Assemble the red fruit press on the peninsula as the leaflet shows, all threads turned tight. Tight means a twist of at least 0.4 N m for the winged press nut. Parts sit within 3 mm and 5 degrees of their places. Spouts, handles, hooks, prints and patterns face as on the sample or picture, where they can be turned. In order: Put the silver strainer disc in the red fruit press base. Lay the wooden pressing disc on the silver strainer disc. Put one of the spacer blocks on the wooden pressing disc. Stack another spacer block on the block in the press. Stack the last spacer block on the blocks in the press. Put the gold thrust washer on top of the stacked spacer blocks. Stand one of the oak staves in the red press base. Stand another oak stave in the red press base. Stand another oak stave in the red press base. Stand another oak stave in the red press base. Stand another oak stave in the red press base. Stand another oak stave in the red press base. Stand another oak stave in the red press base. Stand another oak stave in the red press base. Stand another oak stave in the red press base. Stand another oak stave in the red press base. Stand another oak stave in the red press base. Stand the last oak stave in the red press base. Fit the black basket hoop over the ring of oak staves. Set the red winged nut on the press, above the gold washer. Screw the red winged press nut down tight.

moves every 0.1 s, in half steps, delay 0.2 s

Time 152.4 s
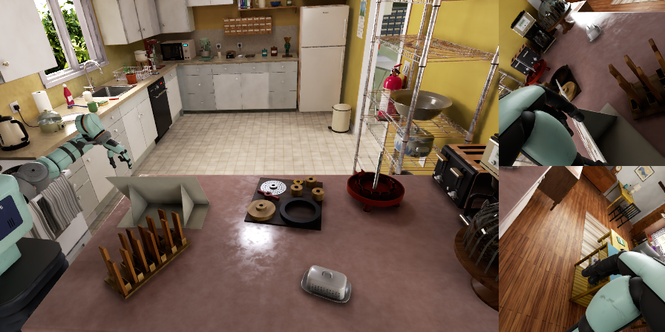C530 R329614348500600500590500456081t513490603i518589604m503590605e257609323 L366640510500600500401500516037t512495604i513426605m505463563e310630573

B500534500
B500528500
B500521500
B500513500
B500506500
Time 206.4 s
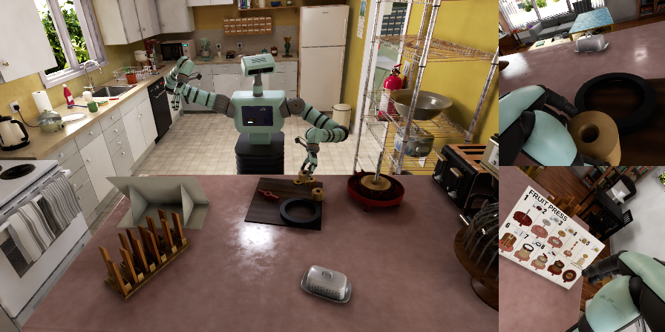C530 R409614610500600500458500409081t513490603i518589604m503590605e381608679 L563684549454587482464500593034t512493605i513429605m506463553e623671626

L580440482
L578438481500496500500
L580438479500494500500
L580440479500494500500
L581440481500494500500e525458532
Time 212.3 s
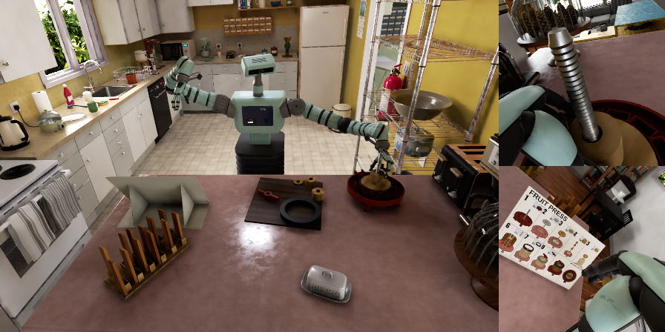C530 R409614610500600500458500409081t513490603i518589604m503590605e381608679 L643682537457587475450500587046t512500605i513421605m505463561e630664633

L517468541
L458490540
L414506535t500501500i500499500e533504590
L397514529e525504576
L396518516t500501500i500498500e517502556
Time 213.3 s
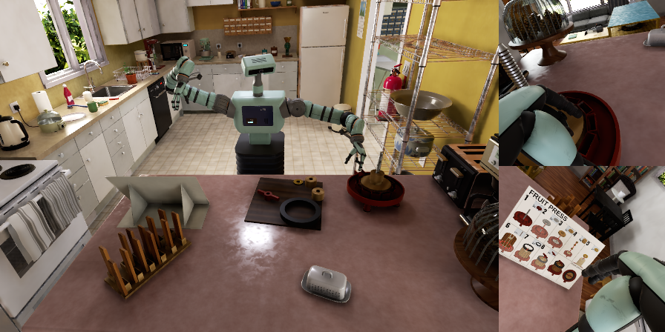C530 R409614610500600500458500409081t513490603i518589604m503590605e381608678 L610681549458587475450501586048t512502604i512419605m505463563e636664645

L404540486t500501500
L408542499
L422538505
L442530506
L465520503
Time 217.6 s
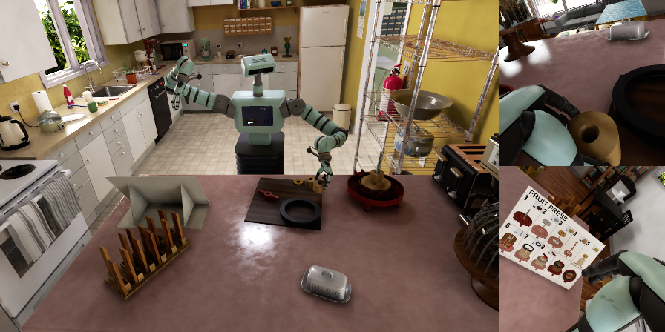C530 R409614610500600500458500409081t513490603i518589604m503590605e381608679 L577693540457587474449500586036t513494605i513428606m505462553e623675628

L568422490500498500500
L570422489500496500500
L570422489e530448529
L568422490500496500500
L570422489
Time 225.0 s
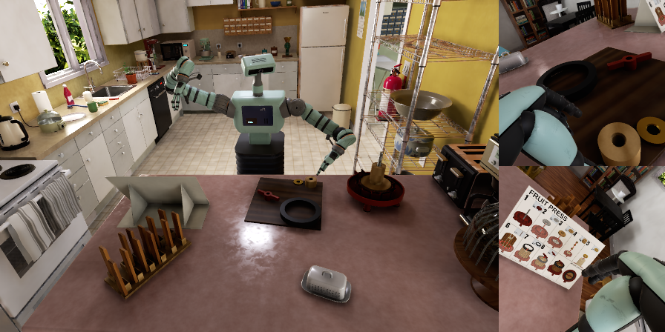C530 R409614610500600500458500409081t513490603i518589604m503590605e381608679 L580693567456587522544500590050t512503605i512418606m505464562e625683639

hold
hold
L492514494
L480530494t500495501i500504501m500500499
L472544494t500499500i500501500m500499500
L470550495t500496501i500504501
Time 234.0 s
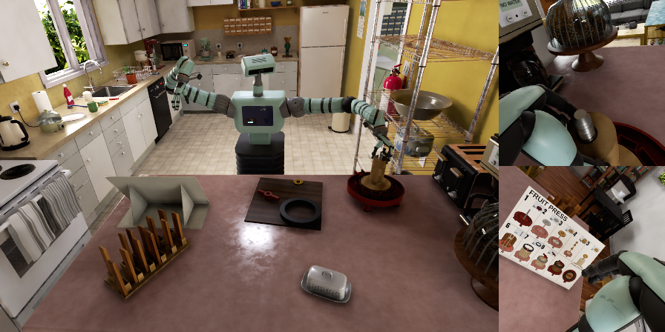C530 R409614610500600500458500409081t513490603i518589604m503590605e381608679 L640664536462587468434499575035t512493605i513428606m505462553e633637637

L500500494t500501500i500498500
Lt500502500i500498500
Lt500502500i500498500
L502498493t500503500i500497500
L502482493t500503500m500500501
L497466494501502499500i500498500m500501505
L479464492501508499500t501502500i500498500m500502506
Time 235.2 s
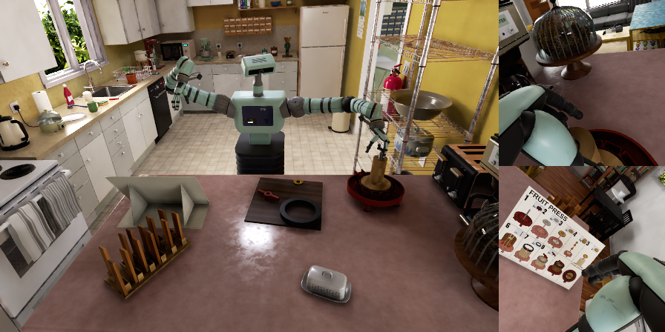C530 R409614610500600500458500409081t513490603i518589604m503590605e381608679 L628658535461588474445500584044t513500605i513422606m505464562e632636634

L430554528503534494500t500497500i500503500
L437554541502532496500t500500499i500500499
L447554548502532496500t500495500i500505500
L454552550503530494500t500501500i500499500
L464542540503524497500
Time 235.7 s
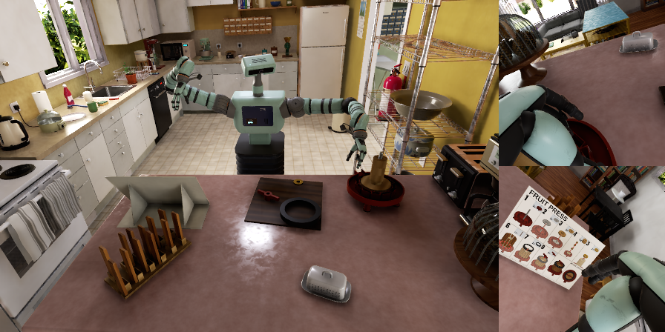C530 R409614610500600500458500409081t513490603i518589604m503590605e381608679 L608673543461592489473501596042t513498605i513423605m505464562e635637639

L474530525503516497500i500497500
L487516510501508499500
hold
hold
hold
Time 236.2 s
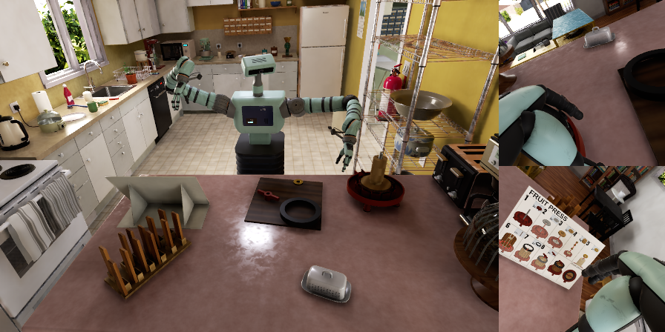C530 R409614610500600500458500409081t513490603i518589604m503590605e381608679 L601681552463593496489500599044t513499605i513422606m505464562e636636643

B499498504
B495492512
B493488518
B495491514
hold
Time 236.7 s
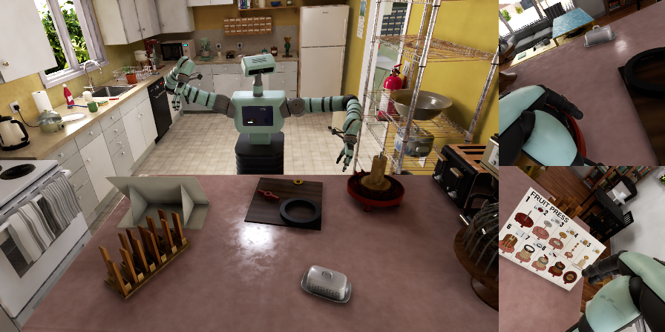C530 R411614609500600500460500408081t513490603i518589604m503590605e378609677 L603681556463593495487499599044t513499605i513422606m505464562e635636649

hold
hold
hold
hold
hold
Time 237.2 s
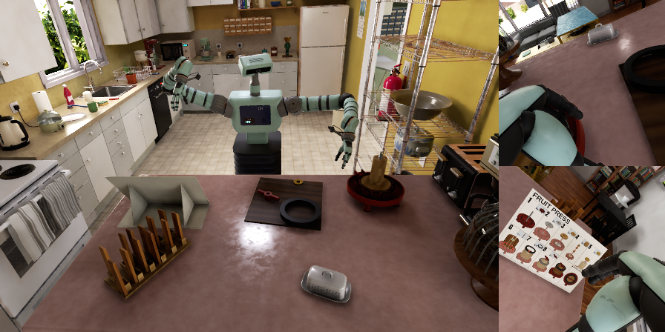C530 R409614608500600500462500408081t513490603i518589604m503590605e378608676 L603681558463593495485500599044t513499605i513422606m505464562e634636651

hold
hold
hold
R502504493 L497506491500502500500
L482508498501508499500
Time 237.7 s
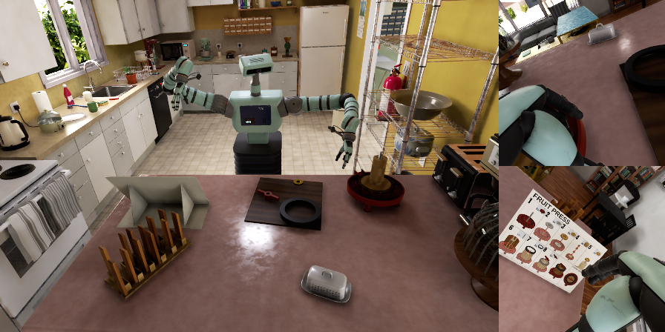C530 R409614609500600500462500408081t513490603i518589604m503590605e378608676 L603680559463593494485500599044t513499605i513422606m505464562e634636651

L462512509500518497500
L443516516500528494500
L432520518500532494500
L426522518500534494500
L425524519500536494500
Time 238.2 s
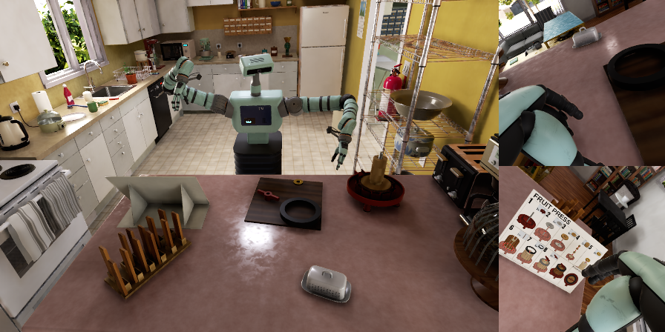C530 R409614609500600500462500408081t513490603i518589604m503590605e378609676 L594683562466594501501500600044t513499605i513422606m505464562e634638649

L427526520499536493500
L430528520497536494500
L433534520499536496500
L436540517499534496500
L447536512499528496500
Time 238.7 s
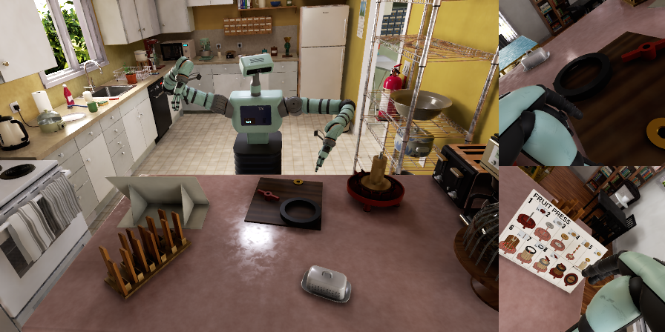C530 R409614609500600500462500408081t513490603i518589604m503590605e378609676 L574690569474596510535500594044t513499605i513422606m505464562e632646643

L463530508497522497500
L480518502499512499500
L493506498
hold
hold
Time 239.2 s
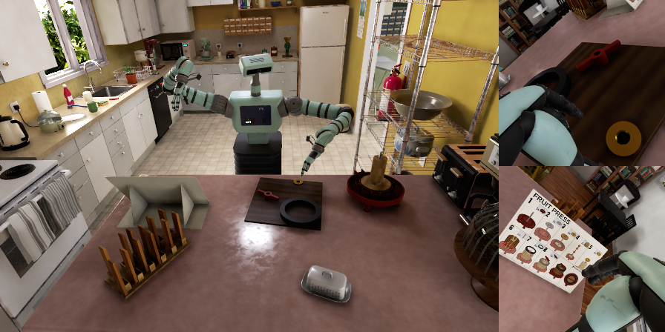C530 R409614609500600500462500408081t513490603i518589604m503590605e378609676 L563697573479597513553500585044t513499605i513422606m505464562e630652639

hold
hold
L502504493
hold
hold
hold
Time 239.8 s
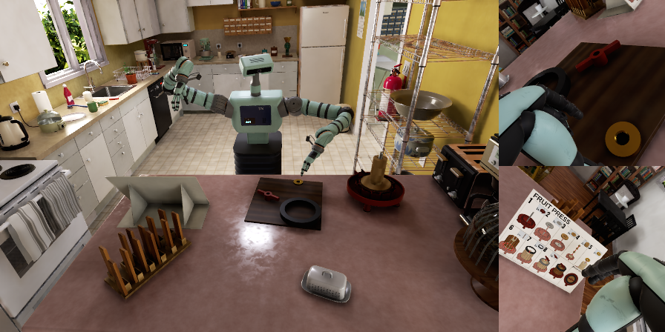C530 R409614609500600500462500408081t513490603i518589604m503590605e378609676 L563697573479597513553500585044t513499605i513422606m505464562e630652639

L492514494t500499500i500501500
L482530495t500494500i500507500m500500499
L475542497t500499500i500501500m500499500
L472550497t500494500i500506500m500500499
L477548497499500501500t500500499i500499500m500500501
L486542500t500497500i500503500m500501500
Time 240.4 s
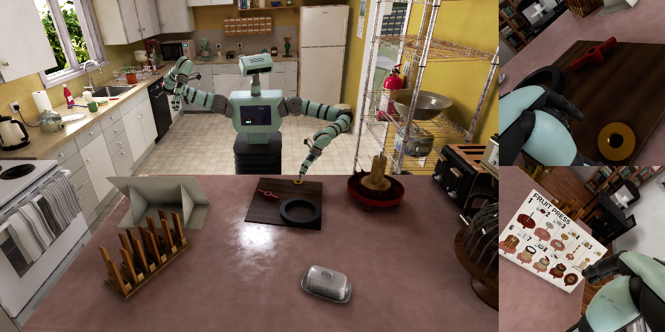C530 R409614609500600500462500408081t513490603i518589604m503590605e378609676 L559704573479597513553500585039t513496605i513425606m505463562e628658636

L492536500t500501500i500499500m500500501
L494530500500500500500t500496500i500505500m500500499
L499520499t500501500i500499500m500499500
hold
L500504494t500502500m500500501
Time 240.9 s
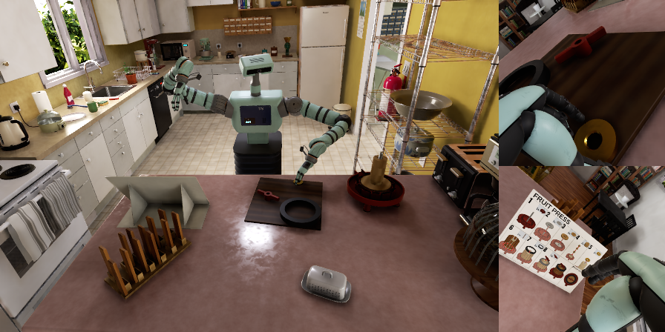C530 R409614609500600500462500408081t513490603i518589604m503590605e378609676 L555713574479597513553500585035t513493605i513429606m505463562e627663636

hold
Lt500498500i500501500
Lt500492500i500507500
Lt500499500i500499500
Lt500495500i500504500m500500499
Lt501491499i501509499m500500497
Lt501486498i501514498
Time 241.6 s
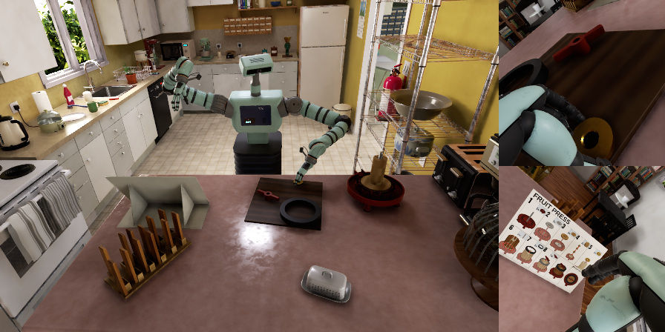C530 R409614609500600500462500408081t513490603i518589604m503590605e378609676 L555714574479597513553500585030t513489605i513431606m505463562e627663636

Lm500500497
Lt500485498i501514498m500500497
hold
Lm500500497
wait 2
L500500494m500500498
L502494496
L502486496
L500482494t502485498m500499498
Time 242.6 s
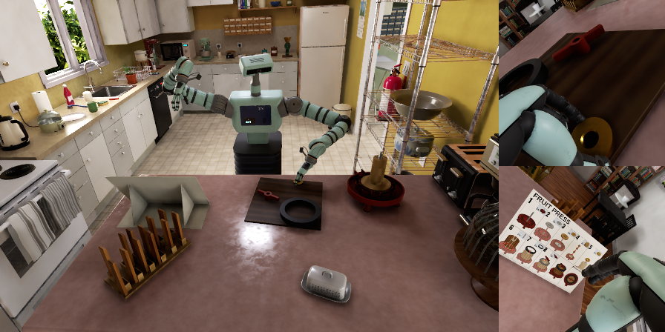C530 R409614609500600500462500408081t513490603i518589604m503590605e378609676 L555713574479597513553500585028t512488604i513432605m505463555e627662636

L500480494
L502480496
L502486496
hold
hold
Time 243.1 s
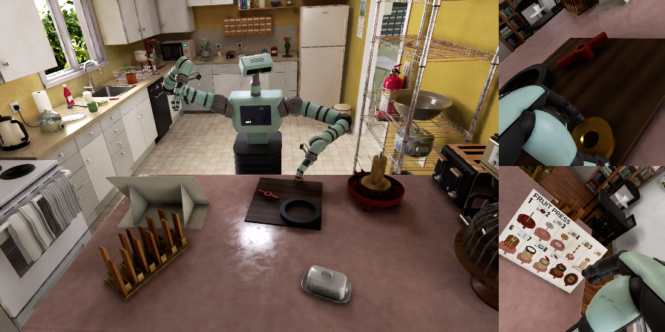C530 R409614609500600500462500408081t513490603i518589604m503590605e378609676 L555708574479597513553500585029t513488604i513432605m505462553e627659636

hold
L502482496500492500500
L507458493500484500500
L527442482500476500500
L552434470500468500500
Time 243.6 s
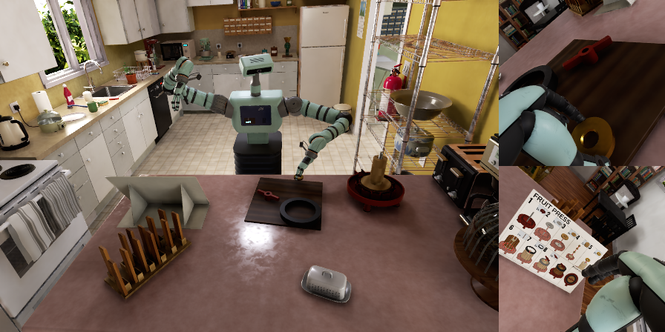C530 R409614609500600500462500408081t513490603i518589604m503590605e378609676 L556703573478597512548500588029t513488604i513432605m505462553e628656637

L569434465500464500500
L576434461500464500500
L577436459500464500500
L577436459500464500500
L577436459500464500500
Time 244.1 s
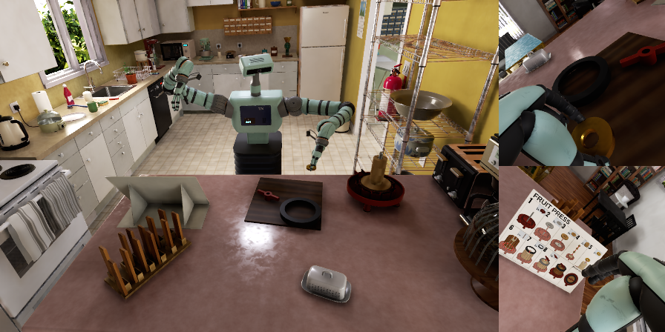C530 R409614609500600500462500408081t513490603i518589604m503590605e378609676 L574684565475597504517500598029t513488604i513432605m505462553e632643642

L577436459500462500500
L577434459500462497500
L577434459500464497500
L577436459499464499500
L577436459499464499500
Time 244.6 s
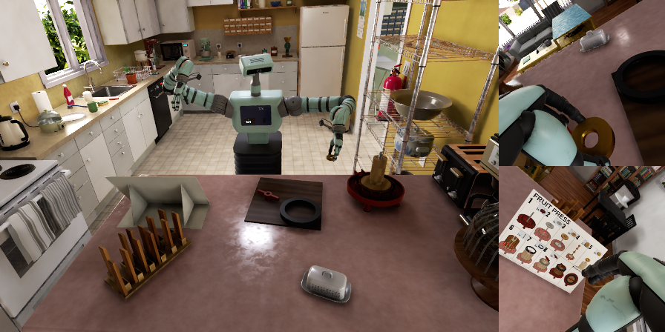C530 R409614609500600500462500408081t513490603i518589604m503590605e378609676 L596666556476597496482499598029t513488604i513432605m505462553e631636643

L579438458500464500500
L580442457500462500500
L582454455499462499500
L586468454497462497500
L590486453499464499500
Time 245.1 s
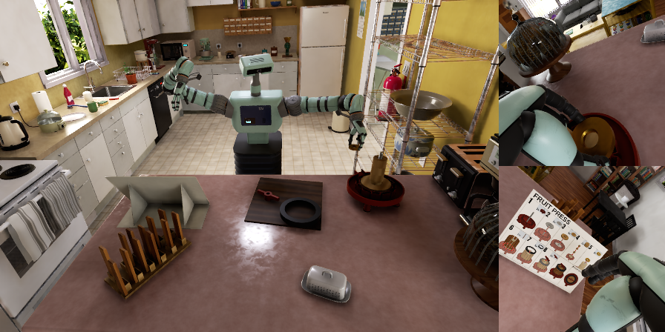C530 R409614609500600500462500408081t513490603i518589604m503590605e378609676 L618650546478597488450499586029t513488604i513432605m505462553e627634635

L590502453500466497500
L573508458500472497500
L553508466497480497500
L529506478497490497500
L512502489
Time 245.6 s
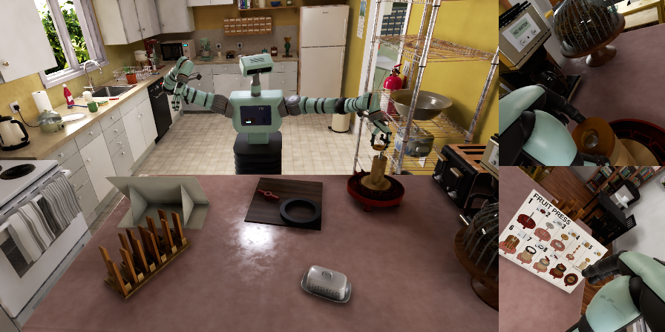C530 R409614609500600500462500408081t513490603i518589604m503590605e378609676 L639649536482597483428499569029t513488604i513432605m505462553e620634625

hold
hold
hold
L502502490500498500500
L500508492
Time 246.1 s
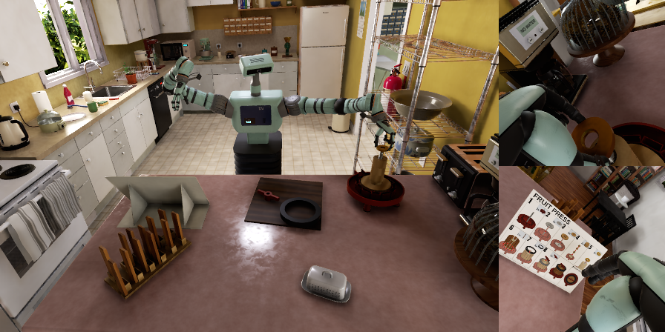C530 R409614609500600500462500408081t513490603i518589604m503590605e378609676 L640649536483597482427500568029t513488604i513432605m505462553e619634624

L500520494
L500526494
L502526493
L503526494
L502524493
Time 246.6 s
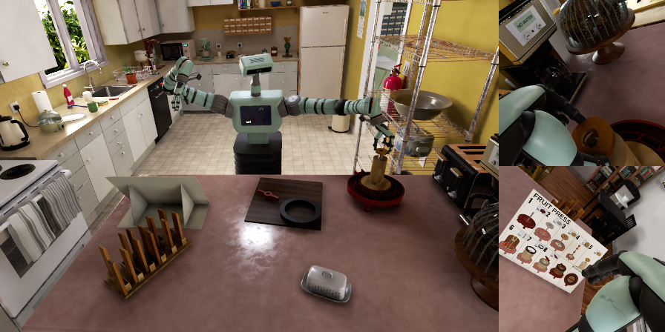C530 R409614609500600500462500408081t513490603i518589604m503590605e378609676 L640654536483597482426500568029t513488604i513432605m505462553e621636625

L502524493
L502524493
L502520493
hold
hold
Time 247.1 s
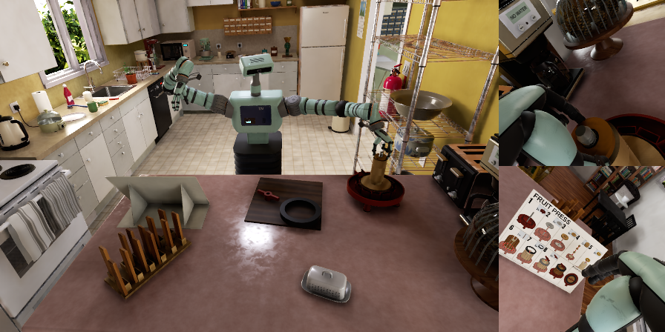C530 R409614609500600500462500408081t513490603i518589604m503590605e378609676 L640660536483597482426500568029t513488604i513432605m505462553e622639627

hold
Lt500489499i501510499
L502502493t500496500i500503500
Lt500501500i500499500
Lt500501500i500499500
Lt500502500i500499500
Lt500503500i500498500
Lt500507500i500495500m500500501
Lt500505500m500501505
Li500497500m500502506
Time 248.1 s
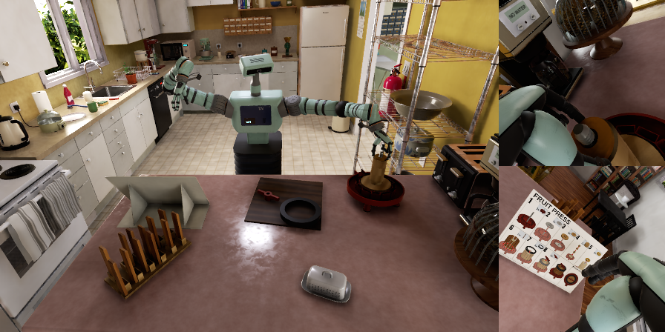C530 R409614609500600500462500408081t513490603i518589604m503590605e378609676 L640660536483597482426500568035t513492605i513428605m505462553e622639627

Lm500501506
Lm500500505
Ri501500500m501500500
Ri502500500m502500500
Lm500500501
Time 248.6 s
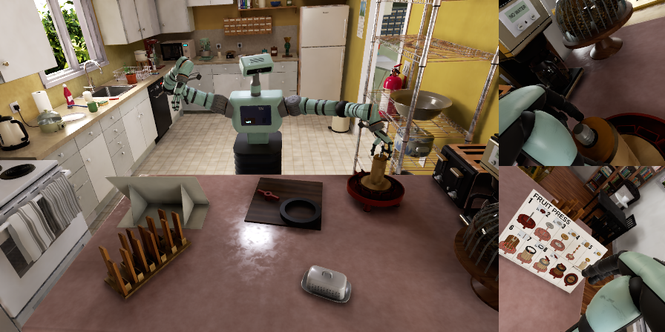C530 R409614609500600500462500408081t513490603i518589604m504590605e378609676 L640660536483597482426500568039t513496605i513425605m505464562e622639627

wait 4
L503482492
L500460494501502499500
L488442508501504499500
L475434523503508497500
L458442543503514494500
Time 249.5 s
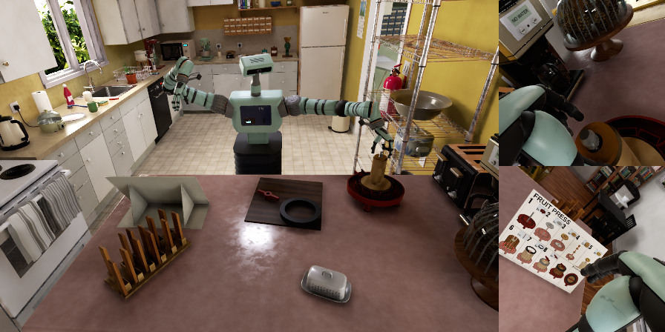C530 R409614609500600500462500408081t513490603i520589604m505590605e378609676 L639654536483597483427500569039t513496605i513425605m505464562e622636626

L444454557504518493500
L436462564506522494500
L436464564507522496500
L436462564507520496500
L436462564507520496500
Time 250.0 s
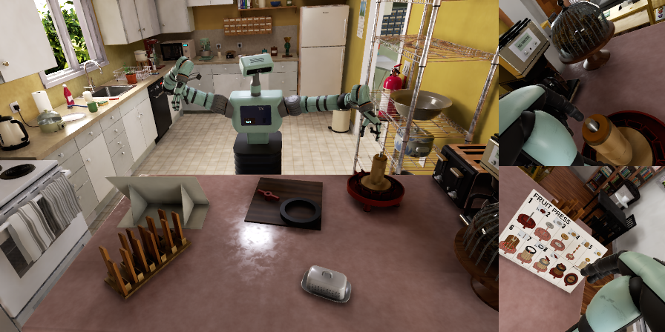C530 R409614609500600500462500408081t513490603i520589604m505590605e378609676 L625640552487598487439502579039t513496605i513425605m505464562e628629639

L435462565507522493500
L435460565507522493500
L435460565506522494500
L433462564506522494500
L435462565506520494500
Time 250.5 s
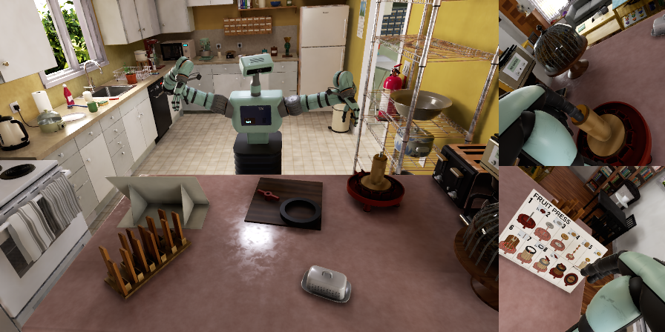C530 R409614609500600500462500408081t513490603i520589604m505590605e378609676 L607628571492600494455502589039t513496605i513425605m505464562e630622647

L436462564506520494500
L436462561506520494500
L439464558506520494500
L452472546504516496500
L468482530503512497500
